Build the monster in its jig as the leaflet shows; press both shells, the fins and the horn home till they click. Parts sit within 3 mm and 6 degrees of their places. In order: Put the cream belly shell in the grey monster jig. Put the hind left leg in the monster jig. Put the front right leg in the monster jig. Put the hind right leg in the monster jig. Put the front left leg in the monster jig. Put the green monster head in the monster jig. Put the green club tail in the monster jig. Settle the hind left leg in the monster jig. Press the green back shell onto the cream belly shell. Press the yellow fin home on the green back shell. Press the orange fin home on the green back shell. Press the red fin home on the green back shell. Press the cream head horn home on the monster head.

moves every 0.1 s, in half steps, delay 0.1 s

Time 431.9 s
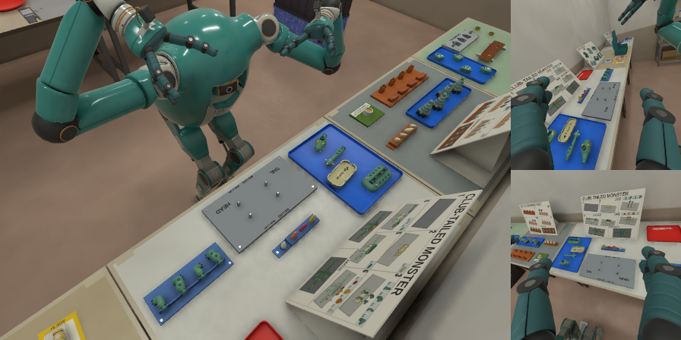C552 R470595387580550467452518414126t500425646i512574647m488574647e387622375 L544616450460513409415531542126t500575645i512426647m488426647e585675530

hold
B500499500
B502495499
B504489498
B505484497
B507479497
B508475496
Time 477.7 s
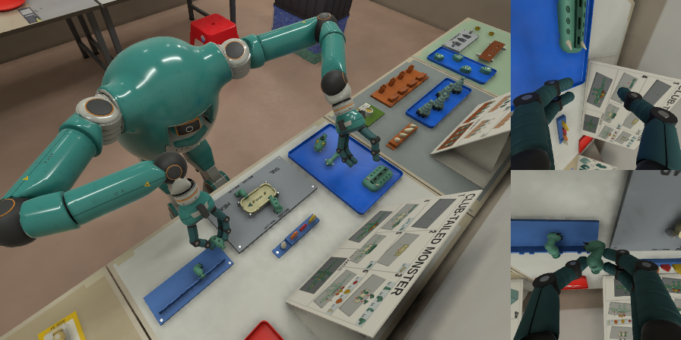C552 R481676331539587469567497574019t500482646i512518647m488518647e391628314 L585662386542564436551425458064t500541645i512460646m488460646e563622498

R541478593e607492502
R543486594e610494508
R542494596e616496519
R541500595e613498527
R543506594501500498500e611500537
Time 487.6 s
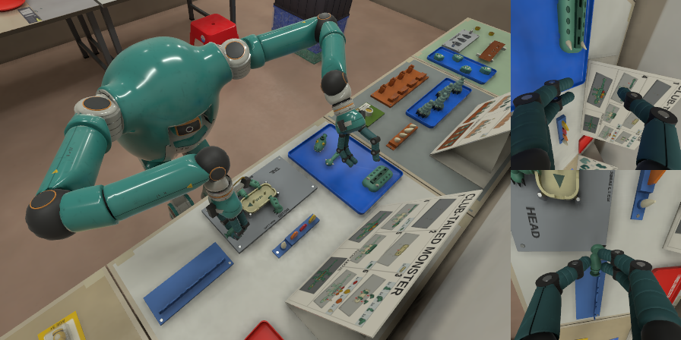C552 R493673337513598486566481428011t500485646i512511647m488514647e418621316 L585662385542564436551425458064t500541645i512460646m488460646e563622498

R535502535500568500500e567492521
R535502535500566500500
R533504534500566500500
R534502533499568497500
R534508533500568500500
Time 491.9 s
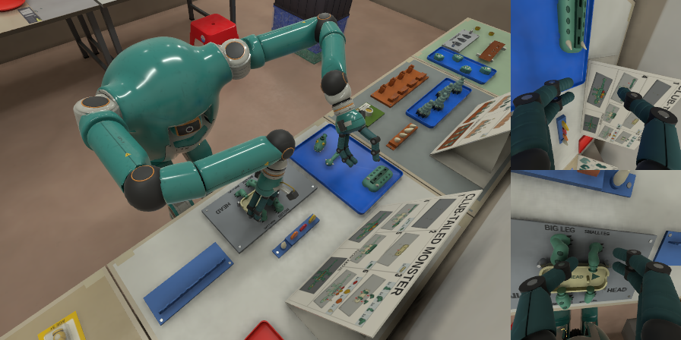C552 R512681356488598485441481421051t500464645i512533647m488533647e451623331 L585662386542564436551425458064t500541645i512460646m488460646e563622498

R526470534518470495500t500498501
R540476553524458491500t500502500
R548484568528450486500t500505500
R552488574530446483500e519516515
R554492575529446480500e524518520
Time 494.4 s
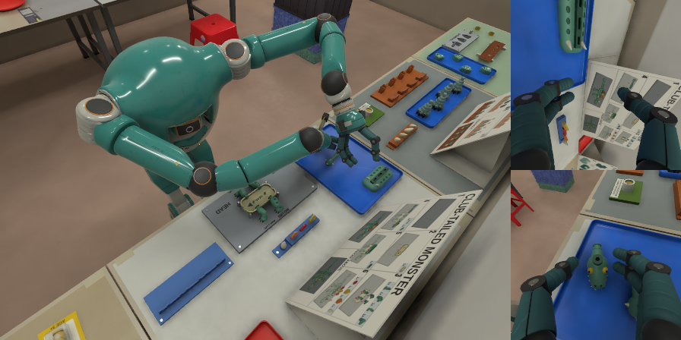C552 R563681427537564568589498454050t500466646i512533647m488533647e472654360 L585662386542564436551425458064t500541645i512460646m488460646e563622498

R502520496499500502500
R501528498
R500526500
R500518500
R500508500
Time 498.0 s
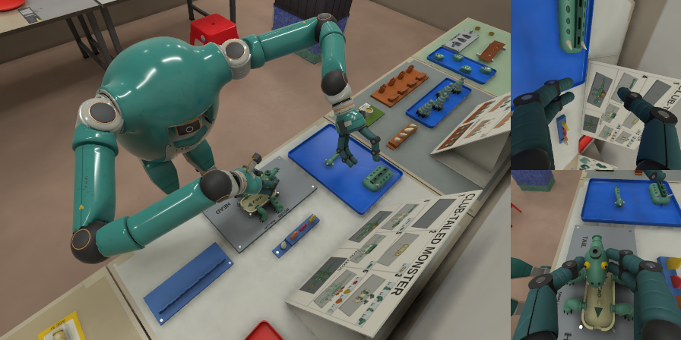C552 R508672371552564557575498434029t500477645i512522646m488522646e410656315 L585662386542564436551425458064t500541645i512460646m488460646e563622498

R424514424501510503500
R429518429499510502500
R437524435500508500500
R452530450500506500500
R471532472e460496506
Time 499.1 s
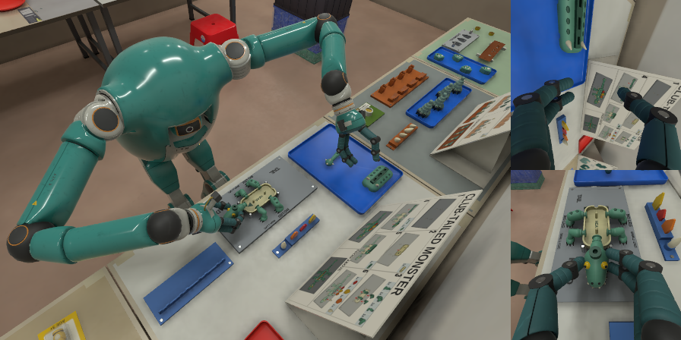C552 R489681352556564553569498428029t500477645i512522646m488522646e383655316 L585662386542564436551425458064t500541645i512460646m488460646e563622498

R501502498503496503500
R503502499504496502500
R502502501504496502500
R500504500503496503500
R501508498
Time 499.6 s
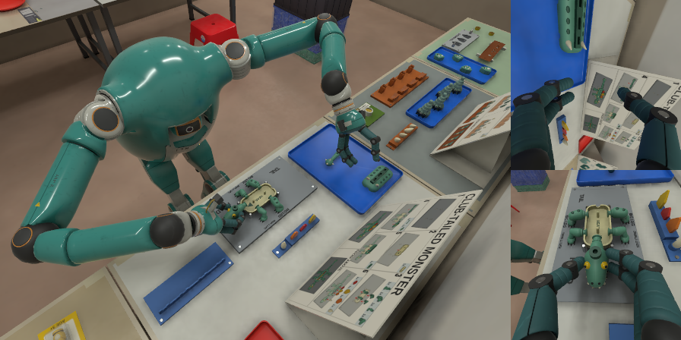C552 R490681351553564556572502430029t500477645i512522646m488522646e385656316 L585662386542564436551425458064t500541645i512460646m488460646e563622498

R500516500
R500518500
R500516500
R501510498
hold
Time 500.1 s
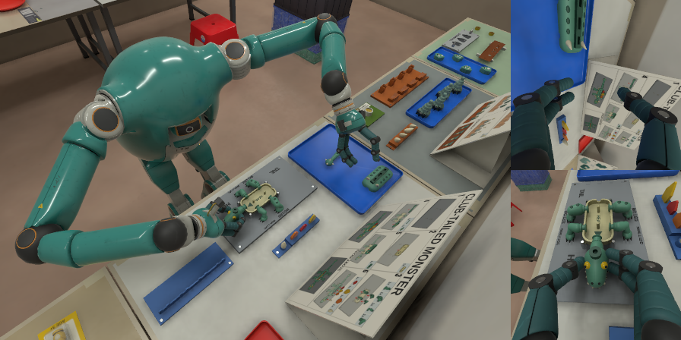C552 R490685351552564557572503431028t500477645i512522646m488522646e385658317 L585662386542564436551425458064t500541645i512460646m488460646e563622498

hold
Rt500507498i500496499m500495499 L499500506505500502500t500496500i500504500m500504500
Rt500502500i500498500m500498500 L498500514514500508500t500488500i500512500m500512500
R500500500t500499500i500501500m500501500 L494502524520500513500
R500498500t500498500i500502500m500502500 L491504529525500518500t500488500i500512500m500512500
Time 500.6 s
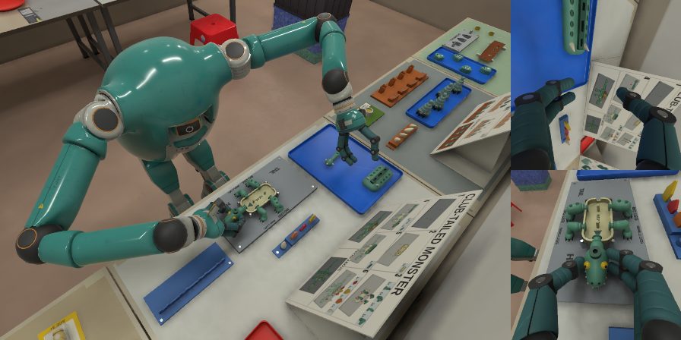C552 R490685351552564557572503431030t500476646i512522647m488523647e385658317 L585662388539570440554430454051t500534645i512466646m488466646e563621497

R500484500t500497500i500504500m500503500 L491506535529500519500t500497500i500502500m500502500
R500466500t500496500i500505500m500504500 L489510539530500520500t500486497i500511498m500511498
R500452491496504500500t500495500i500505500m500505500 L489512539531500518500t500496500i500504500m500504500
R498446479490510498500i500504500 L491514540531500518500t500498501
R497446463482516496500 L491518540530500520500t500492498i500507499m500507499
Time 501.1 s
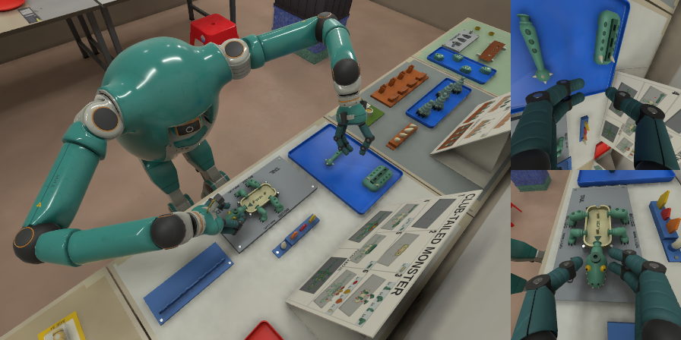C552 R490678350553565554570502429040t500471646i512528647m488528647e385653316 L582665398525589462564455438027t500521644i512477646m488478646e564621495

R496452450477522498500 L489522539530500520500t500502501i500500501m500500501
R495460443475524497500 L489530539530500520500t500502501
R495470438473524497500 L490538537529500519500i500497501
R496478437473524497500 L492548533528500517500
R495480438473524497500 L493554530524500515500t500501500e506508483
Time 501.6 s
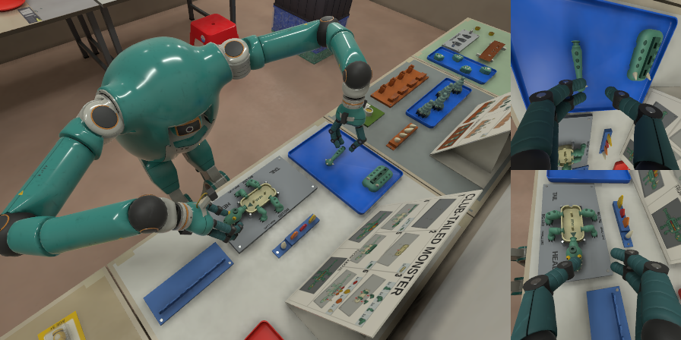C552 R489668336563572530556485419043t500469646i512529647m488529647e380643316 L579672408509598485569483430027t500523645i512478647m488478647e565622491

R496484437473524497500 L495550520518502513500
R496486437473524497500 L498538510510500507500
R496490437473524497500 L498522504
R495490438473524497500
R496492437473526497500
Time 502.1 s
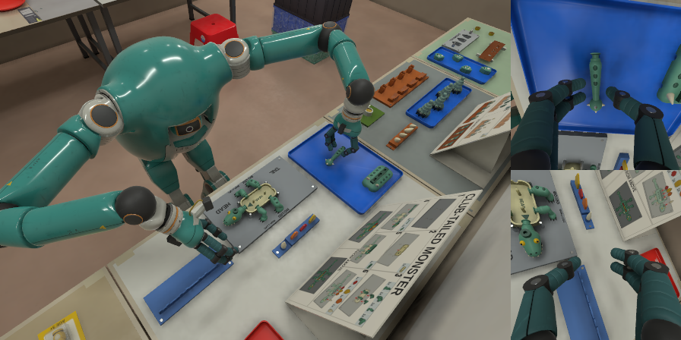C552 R488664319568573497537462415043t500469646i512529647m488530647e375637317 L577683414500600499570499429029t500523645i512477647m488478647e566625488

R497494439473526497500
R498498446475522497500
R497498453477520496500
R498498466484516497500
R500500480489512500500
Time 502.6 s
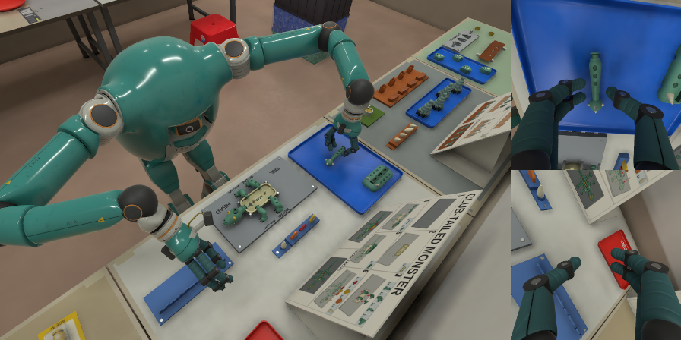C552 R487662302566567466517442421043t500469646i512529647m488530647e375636317 L577683413500600499570499429029t500523645i512477647m488478647e566625488

R500500491
hold
R500500500498500499500
hold
hold
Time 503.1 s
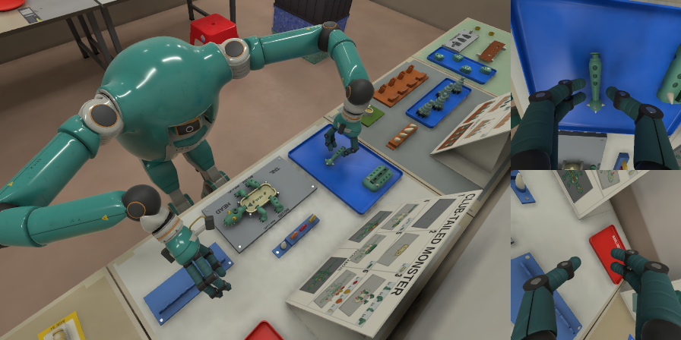C552 R487662300565564459513437423043t500469646i512529647m488530647e376637317 L577683413500600499570499429029t500523645i512477647m488478647e566625488

L502514501
L502526501
L500530500
L500524500
L499514502
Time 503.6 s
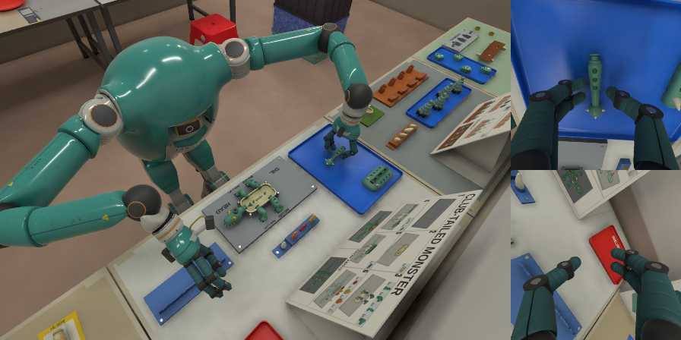C552 R487662300565564459513437423043t500469646i512529647m488530647e376637317 L577688414500600499570499429029t500523645i512477647m488478647e567626488

hold
hold
hold
Lt500495500i500505500m500505500
hold
Lt500495500i500505500m500506500
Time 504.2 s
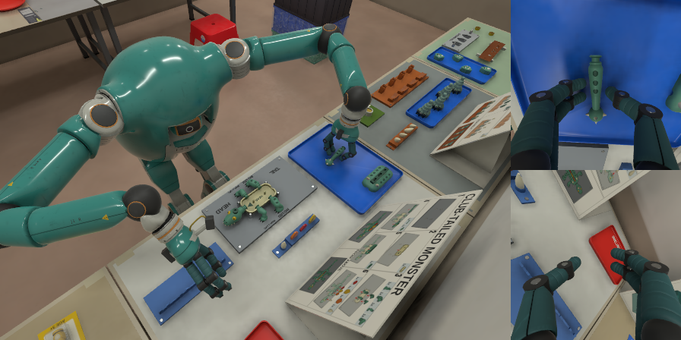C552 R487662300565564459513437423043t500469646i512529647m488530647e376637317 L577689414500600499570499429025t500521645i512479647m488479647e567626488

Lt500495500i500505500m500506500
Lt500495500i500505500m500506500
Lt500495500i500505500m500506500
Lt500501500i500501500m500506500
Lt500501500m500503500
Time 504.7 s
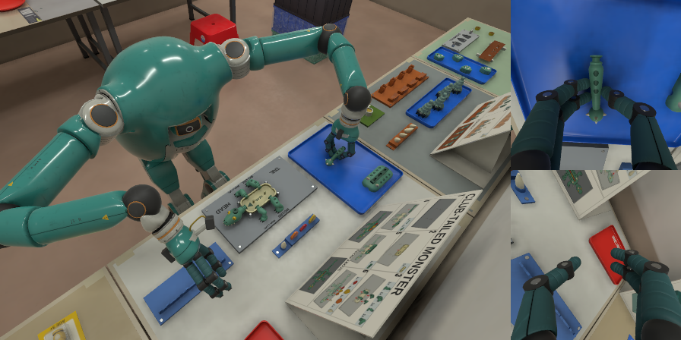C552 R487662300565564459513437423043t500469646i512529647m488530647e376637317 L577689414500600499570499429012t500515646i512484647m488487647e567626488

Lt500496498i500504498m500502498
Lt500492497i500505498m500503498
L501494498
L500484500
L498474499500508500500
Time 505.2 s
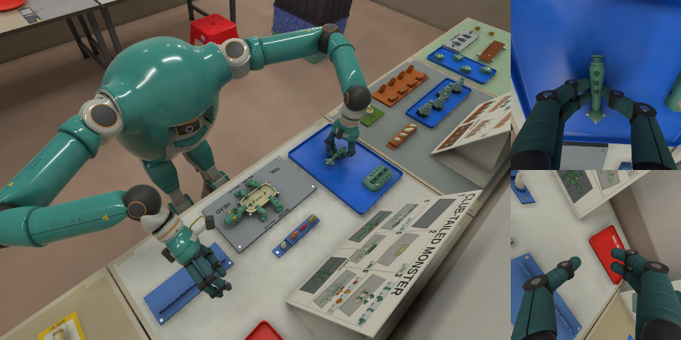C552 R487662300565564459513437423043t500469646i512529647m488530647e376637317 L577688414500600499570499429011t500515645i512485647m488488647e567626488

L494468495501520498500
L487466490503534499500
L477470488503548499500
L471474482503558499500
L467478481503562499500
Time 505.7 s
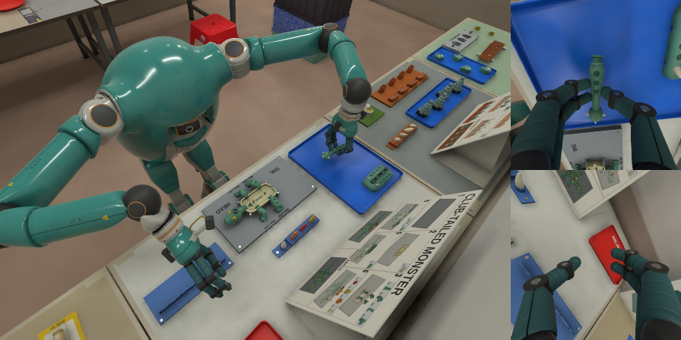C552 R487662300565564459513437423043t500469646i512529647m488530647e376637317 L574680411501600500546499411011t500515645i512485647m488488647e567625486

L467482481501564498500
L465486480502564496500e502496481
L464490477502564496500e502494477
Re497490501 L466492478501562498500
L465492480501562498500
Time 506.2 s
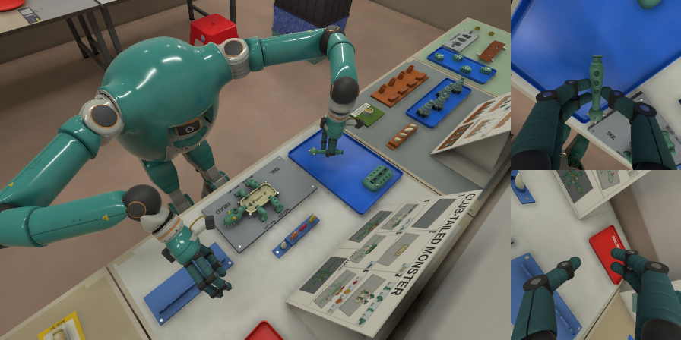C552 R487662300565564459513437423043t500469646i512529647m488530647e376637317 L564676406504600500488501401011t500515645i512485647m488488647e568624480

L465494480499564497500
L463496479499564497500
L463496479499564497500
L465496480499564497500
L465498480499564497500
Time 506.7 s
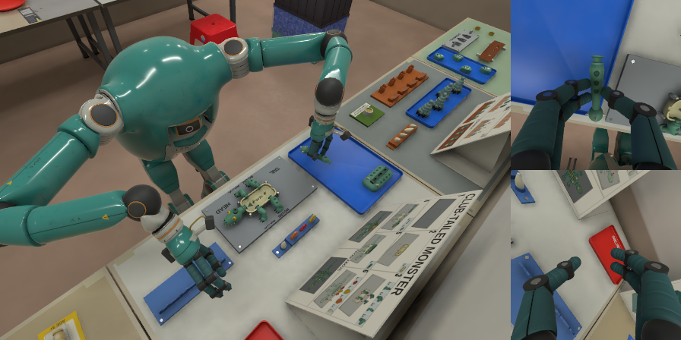C552 R487662300565564459513437423043t500469646i512529647m488530647e376636317 L554674399506600496429502429011t500515645i512485647m488488647e568625474

L465500480499562497500
L463500479499562497500
L463502479498564499500
L466502478498564499500
L466502478496564498500e500504480
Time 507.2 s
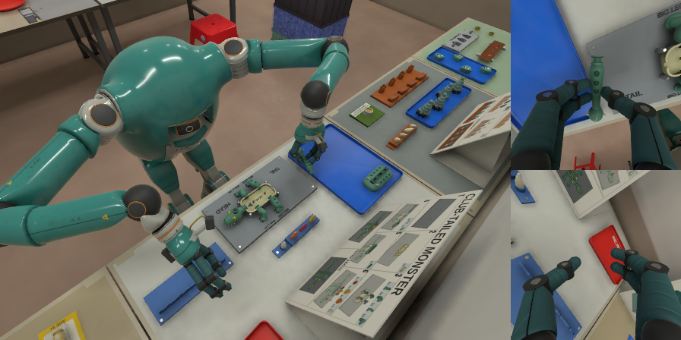C552 R487662300565564459513437423043t500469646i512529647m488530647e376636317 L544675394505600492402503481011t500515645i512485647m488488647e568627467

L465504480496564498500e498500479
L467504481498562499500
L467506481497562501500
L468508479497564501500m500505498
L468510479497564501500
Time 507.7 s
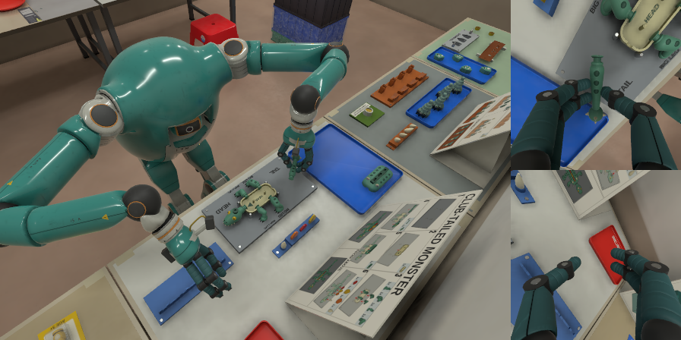C552 R487662300565564459513437423043t500469646i512529647m488530647e376636317 L535676389500599488406504534011t500515645i512485647m488488647e568628463

L471510482497560501500
L474512484497556501500
L480516487497546501500
L488522492497530501500
L495520498500514500500e499502497
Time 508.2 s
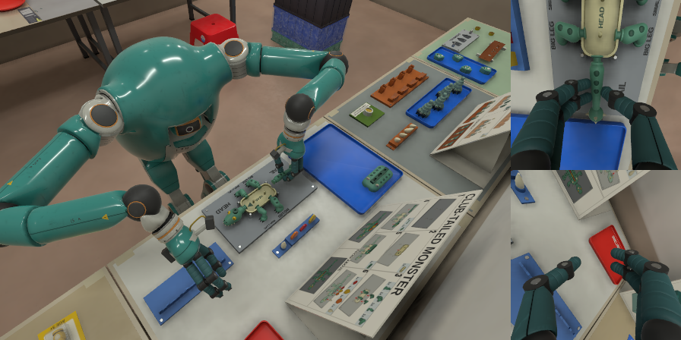C552 R487662300565564459513437423043t500469646i512529647m488530647e376636317 L528679384493599488434505575011t500515645i512485647m488488647e567633457

Le499496497
hold
hold
hold
hold
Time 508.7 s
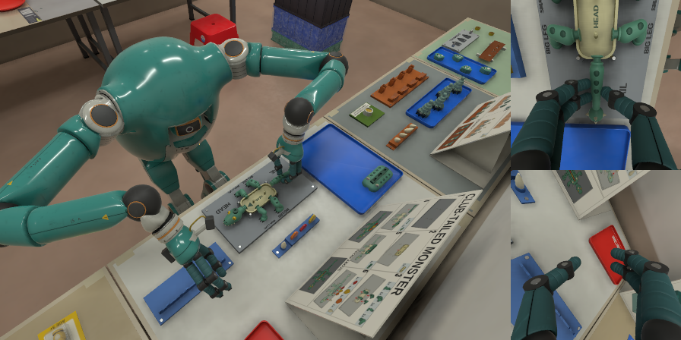C552 R487662300565564459513437423043t500469646i512529647m488530647e376636317 L528681384493599488437505577011t500515645i512485647m488488647e567633456

L499504497
L500508496500496500500
L499512497
L498516499
L500518500
L500516500
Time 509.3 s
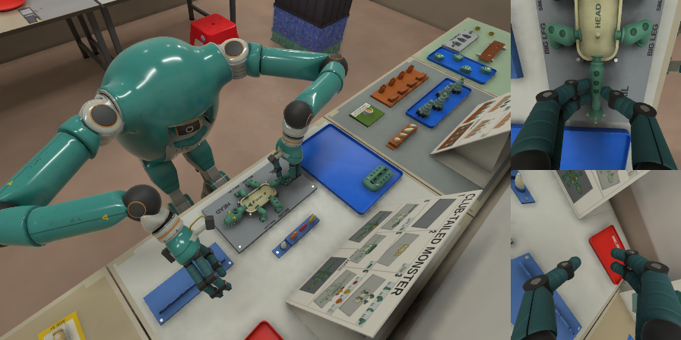C552 R487662300565564459513437423043t500469646i512529647m488530647e376636317 L528684383493599488435505576011t500515645i512485647m488488647e567635456

L500510500
hold
hold
R506500511497492512500t500502500i500499500m500499500 Lt500497499i500502499m500502499
R514500524494482524500t500506499i500496499m500496499 L500500500t500501500i500501500m500501500
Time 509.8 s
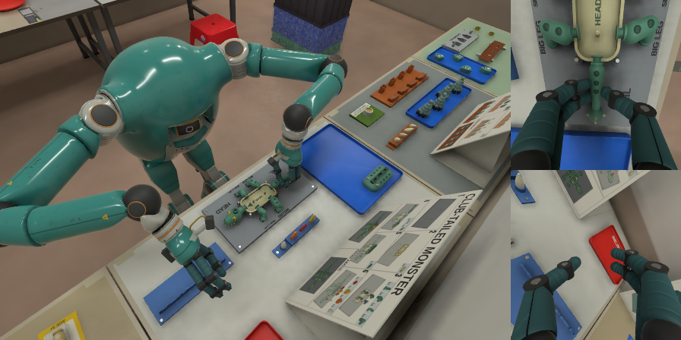C552 R487662300564565459514437423043t500469646i512529647m488529647e377636316 L528686383493599488435505576011t500515645i512485647m488488646e567635456

R524500539492470533500t500502500i500499500m500499500 Lt500502500i500499500m500499500
R533502554490462542500t500504499i500496499m500496499 L500496500t500503500i500497500m500497500
R537502565489456543500t500501500i500498500m500498500 L502484501t500504500i500496500m500496500
R540504568491452544500t500503500 L504470502t500504500i500495500m500493500
R541504571494448543500t500500501 L514454502494500495500i500497500
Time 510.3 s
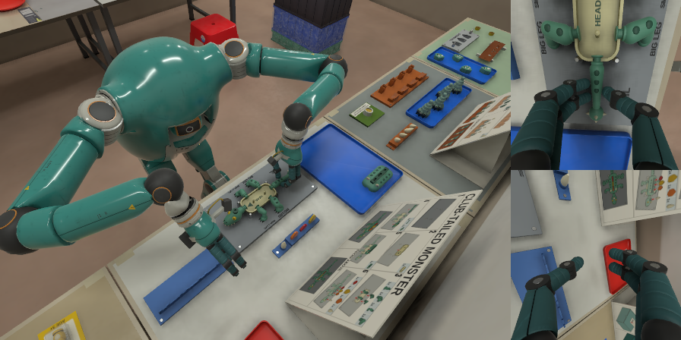C552 R494662311553579469553441438035t500474645i512526646m488526646e392636313 L528684383493599488435505576017t500518645i512483647m488486647e567635456

R541506571497448540500t500503500i500498500m500498500 L530444502487498490500
R541508571498446539500t500499500i500500501m500499500 L551444503482498486500
R542508572501444538500 L568450504478498481500
R542510572504442535500e595488523 L577460504474498480500
R542512572506442531500e588488529 L579468505474498480500e499482570
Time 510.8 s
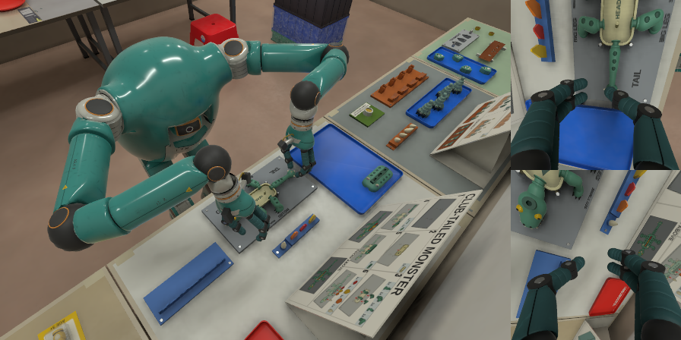C552 R504665331530595488592468478033t500475646i512525647m488525646e419633315 L539671384503597475436521574024t500521645i512480647m488480647e568628465

R541516571509442528500 L581476506477496479500
R541518571512442527500 L582480504475496478500
R541524569515440524500e580492542 L582488504475498478500
R540528566517440521500e572488545 L581488506475498478500
R536532560518444519500 L581490506474496480500
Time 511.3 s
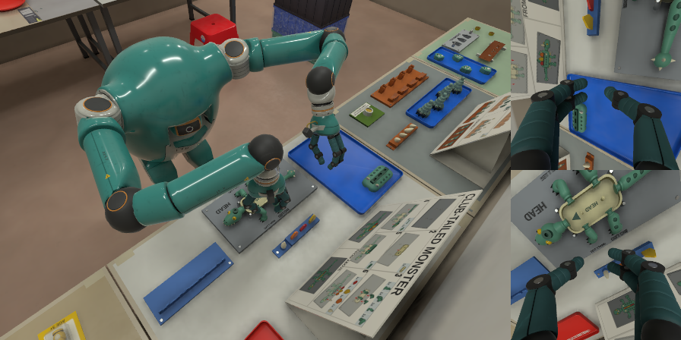C552 R515670352502600509593495536034t500474646i512526647m488525646e447631327 L564664385525584452442552563024t500521645i512480647m488480647e567625486

R531538553519450515500e560512547 L580490503474496480500
R522540538517462512500e539508535 L571496503478496481500
R513530521511476505500e528506521 L560498503480498482500
R505518509505488502500e511506509 L540500503484498486500
L523500502491498491500
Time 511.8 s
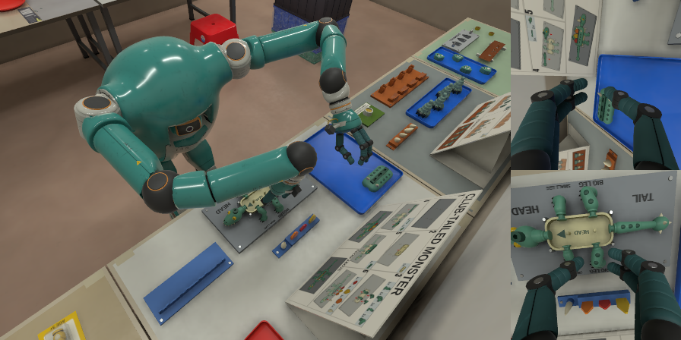C552 R521679363486597520576498565034t500474646i512526647m488525646e457632335 L582662385539569438451572549024t500521645i512480647m488480647e564625496

L511498500495500496500
L504500502499500497500
hold
L500500500
hold
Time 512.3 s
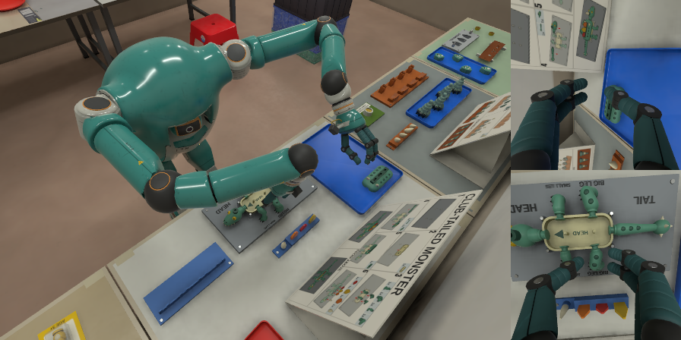C552 R521679363485597520575498566034t500474646i512526647m488525646e457633336 L585662386542564436454576546024t500521645i512480647m488480647e564625498

hold
R503514499
R503526499
R502528501
R500522500
R500514500
hold
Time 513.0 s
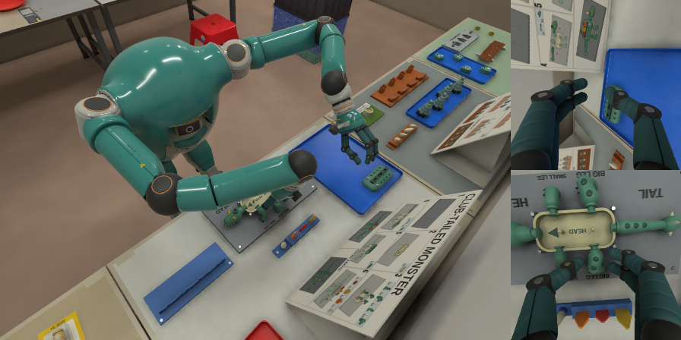C552 R521685363485597520575498566034t500474646i512525647m488525646e457636336 L585662386542564436454576546024t500521645i512480647m488480647e564625498

Ri500500499
hold
Rt500504500i500495499m500497500
Rt500505500i500495500m500496500
Rt500505500m500496500
Rt500505500i500496500m500496500
Rt500505500i500496500m500496500
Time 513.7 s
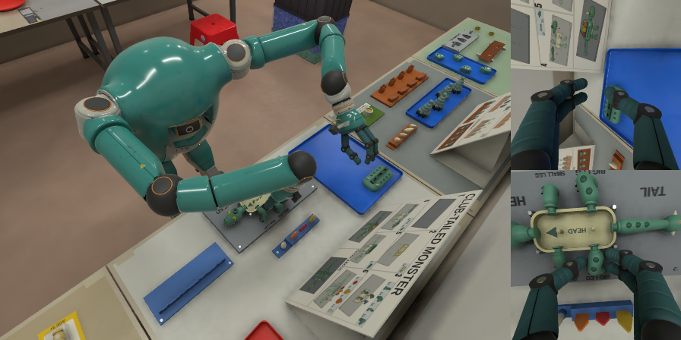C552 R521685363485597520575497566025t500479645i512520646m488521646e457636336 L585662386542564436454576546024t500521645i512480647m488480647e564625498

Rt500505500i500496500m500496500
Rt500500499i500496501m500496501
Rt500499499i500501500m500496500
Rt500499500i500501500m500495500
Rt500502499i500498499m500499499
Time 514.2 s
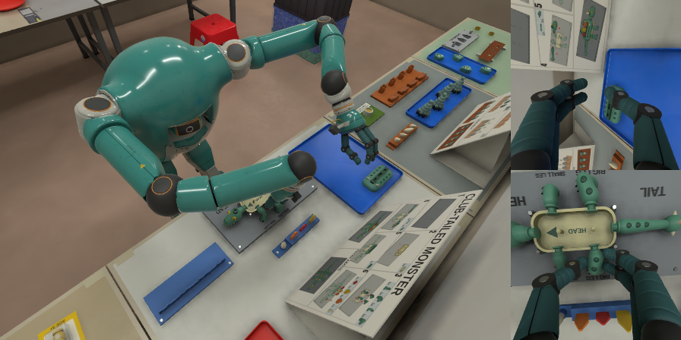C552 R521685363485597520575497566020t500480645i512518647m488516647e457636336 L585662386542564436454576546024t500521645i512480647m488480647e564625498

Rt500506499i500495499m500498499
Rt500507498i500494499
hold
Rm500497499
hold
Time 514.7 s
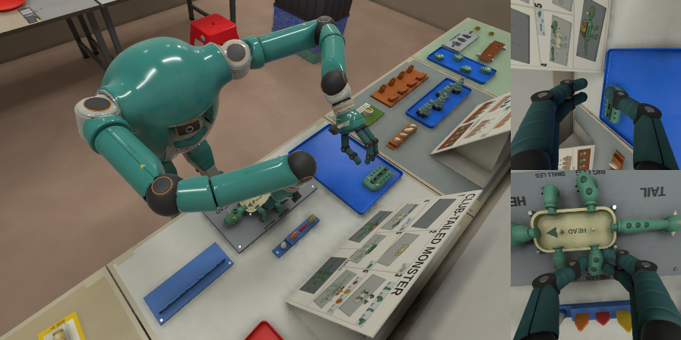C552 R521685363485597520575497566018t500481645i512517647m488515646e457636336 L585662386542564436454576546024t500521645i512480647m488480647e564625498

hold
R500500500501502498500
R499500497503504499500
R499502497503506499500
R499502497503506499500
R498502499503506499500
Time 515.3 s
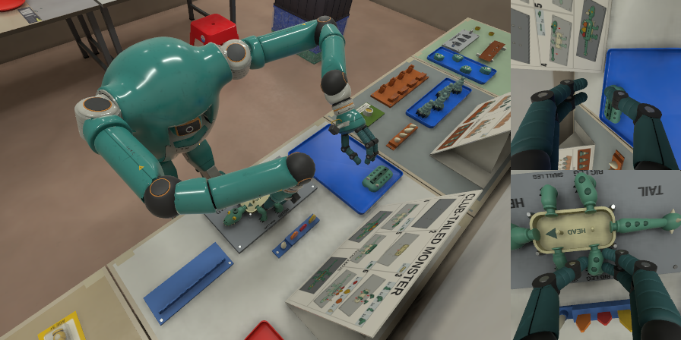C552 R521685363487597523577495563018t500481645i512517647m488515646e456637334 L585662386542564436454576546024t500521645i512480647m488480647e564625498

R498502499503506499500
R498502499503506499500
R498502499502506501500
hold
hold
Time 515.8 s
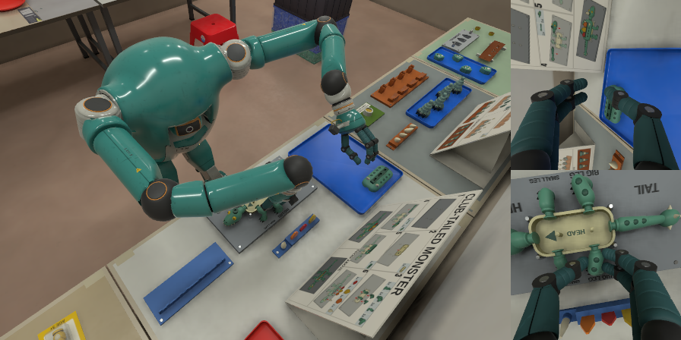C552 R521685363489596525580494559018t500481645i512517647m488515646e455637333 L585662386542564436454576546024t500521645i512480647m488480647e564625498

Lt500501500i500499500m500499500
Lt500508503i500492502m500492502
Lt500525506i500475505m500475505
Lt500540503i500458502m500458502
Lt500544498i500456498m500456498
Lt500531495i500468495m500468495
Lt500517495
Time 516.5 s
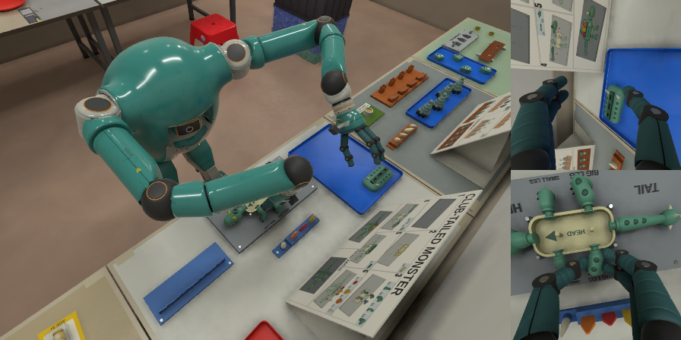C552 R521685363488596525580494559018t500481645i512517647m488515646e455637333 L585662386542564436454576546099t500558650i512442651m488442651e564625498

Li500494498m500494498
hold
Rt500503499m500498499 Lt500496500i500504500m500504500
Rt500501500i500499500m500499500 L506500501505500504500t500487500i500511500m500512500
R500500500t500499500i500501500m500501500 L514502502512500508500i500511500
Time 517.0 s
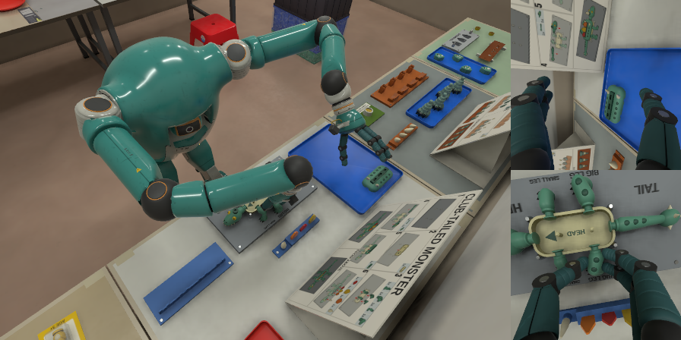C552 R521685363488596525580494559018t500481645i512517647m488515646e455637333 L585662386542564436454576546126t500574646i512427647m488427647e564625498

Rt500498500i500502500m500502500 L521502503520500513500t500490499i500510499m500510499
R500496500t500497500i500504500m500504500 L527504503526500516500t500493499i500510499m500510499
R501482498t500496500i500504500m500504500 L531506503529500518500t500495500i500511500m500511500
R498464495499500497500t500498500i500505500m500505500 L535510505529500519500t500495500i500512500m500512500
R487450481493502490500t500499500i500503500 L535512505529498519500t500494500i500512498m500512498
